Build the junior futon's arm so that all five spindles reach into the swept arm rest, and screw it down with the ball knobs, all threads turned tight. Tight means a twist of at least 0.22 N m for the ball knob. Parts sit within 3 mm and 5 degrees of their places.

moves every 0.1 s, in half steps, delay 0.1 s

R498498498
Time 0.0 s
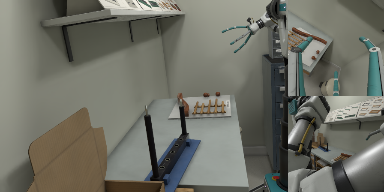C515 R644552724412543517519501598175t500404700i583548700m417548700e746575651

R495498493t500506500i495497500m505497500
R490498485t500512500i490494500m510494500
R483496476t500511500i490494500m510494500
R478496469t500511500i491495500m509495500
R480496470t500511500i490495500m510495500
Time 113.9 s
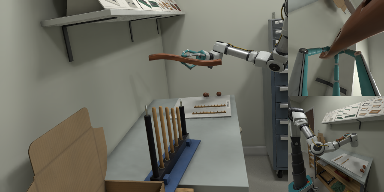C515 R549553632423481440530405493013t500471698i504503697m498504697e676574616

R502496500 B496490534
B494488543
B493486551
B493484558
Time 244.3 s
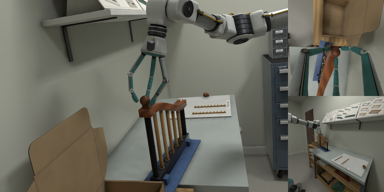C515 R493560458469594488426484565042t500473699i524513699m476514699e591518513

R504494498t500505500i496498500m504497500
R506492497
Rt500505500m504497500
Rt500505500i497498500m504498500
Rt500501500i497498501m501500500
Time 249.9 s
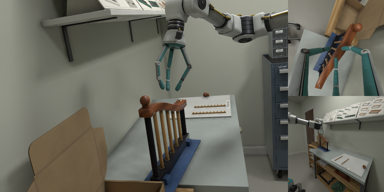C515 R515558484476593473411490544044t500472700i525514699m476514700e608521547

hold
hold
B502496495
B505487486
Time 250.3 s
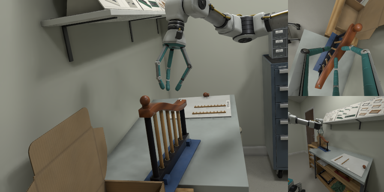C515 R515558484476593473411489544044t500472700i525514699m476514700e608521547

B510476474
B513465462
B517456452
B519448443
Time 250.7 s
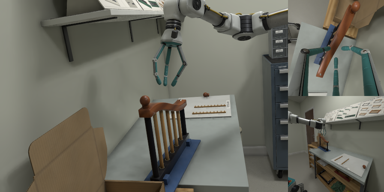C515 R514558507474593476415489551044t500472700i525514699m476514700e611521560

B521442436
B522437431
B523435428
B524434426
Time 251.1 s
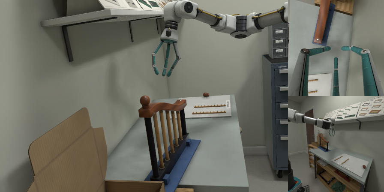C515 R516558564469593480426489566044t500472700i525514699m476514700e621521595

B523435427
B522437430
B521441435
B519447442
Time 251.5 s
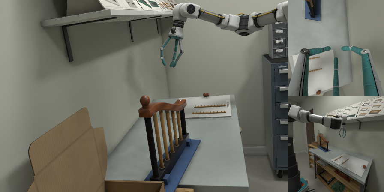C515 R531559623466593487440490580044t500472700i525514699m476514700e640521632

B516455450
B513464460
B510475471
B506485483
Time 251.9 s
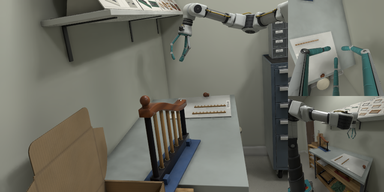C515 R547559660464593491452490587044t500472700i525514699m476514700e658521656

hold
hold
hold
hold
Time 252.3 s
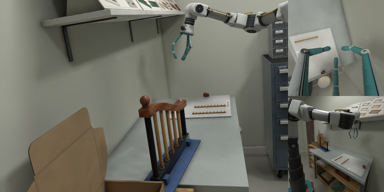C515 R549558663464593492453489588044t500472700i525514699m476514700e661521660

hold
hold
hold
hold
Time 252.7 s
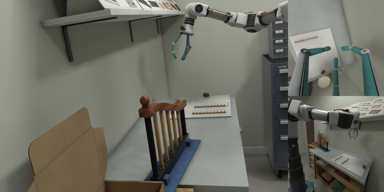C515 R549558664465593492453489588044t500472700i525514699m476514700e662521660

hold
hold
R508500499500494500500
R516506502500486500500
R536522514502470498500
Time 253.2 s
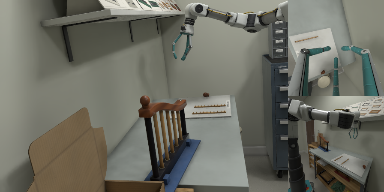C515 R550559664465593492452490587044t500472700i525514699m476514700e662521661

R554538525504456498500
R567554536505442495500
R570566541507434495500
R568572544509428493500
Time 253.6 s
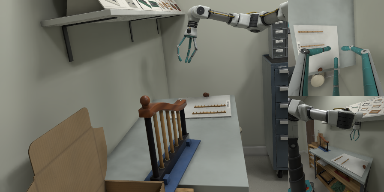C515 R558565668469594486433489573044t500472700i525514699m476514700e667522662

R562574544511428491500
R554572545513426488500
R548572544515428488500
R544572543518428486500
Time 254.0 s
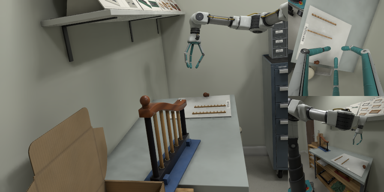C515 R568577675480596481409490541044t500472700i525514699m476514700e670523662

R542572543520428483500
R538570542520428481500
R534570542522428479500
R532570544521430477500
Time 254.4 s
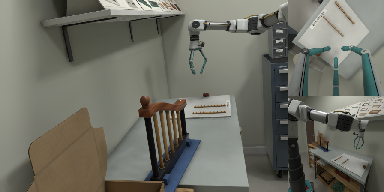C515 R575589683495599485400496502044t500472700i525514699m476514700e666525661

R530572545523430477500e458510487
R528574549523430475500
R526576549523430473500
R525582553522432471500
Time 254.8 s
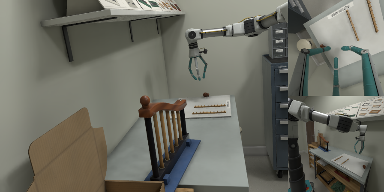C515 R581601692511599498407510465044t500472700i525514699m476514700e660527658

R523586554522434471500
R521588554521440471500
R520582548517448474500
R516566534514462480500
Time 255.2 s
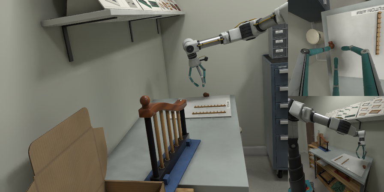C515 R585615702525596515427528438044t500472700i524514699m476514700e653531655

R513546521508474487500
R509526509505486493500
R506510503504492498500
R504502499
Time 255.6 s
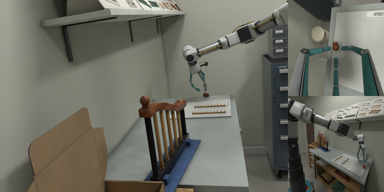C515 R587623706529593523439536429044t500472700i524514699m476514700e649535652

hold
hold
hold
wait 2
R500500498
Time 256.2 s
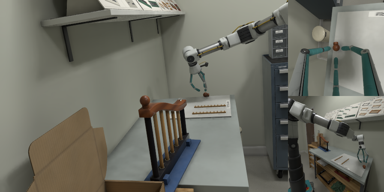C515 R587623707529593524440537429044t500472700i524514699m476514700e649535652

hold
hold
hold
hold
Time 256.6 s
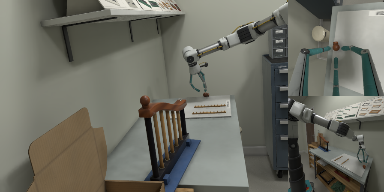C515 R587624707529593524440537429044t500472700i524514699m476514700e648536652

R506500497500502500500
R508506499
R512518500500504500500
R515528504500504500500
R517536506500506500500
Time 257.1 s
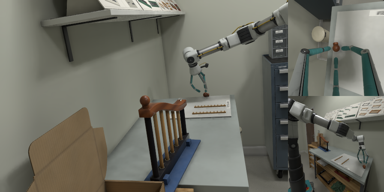C515 R588626707529593523439537430044t500472700i524514699m476514700e648536651

R517538506
R515536504
R512530502
R510518501
